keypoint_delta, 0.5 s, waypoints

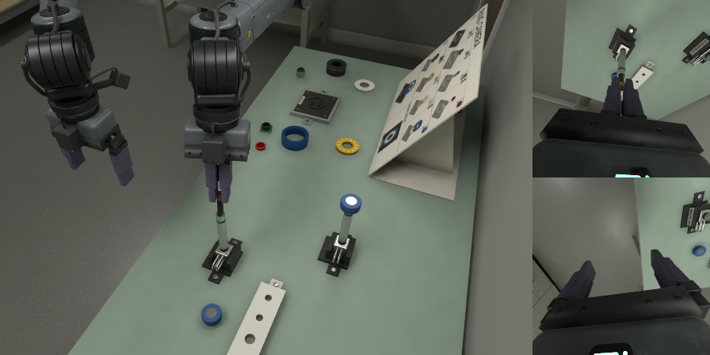R -285 515 524, 0 100 0, 92 0 -38, 94. L -74 515 467, -2 97 -26, 100 0 -8, 9. Base. Camera 1563, 0 72 70, 100 0 0

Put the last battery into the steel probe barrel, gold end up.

R500500500 L499502491493505517511505516 B500500500
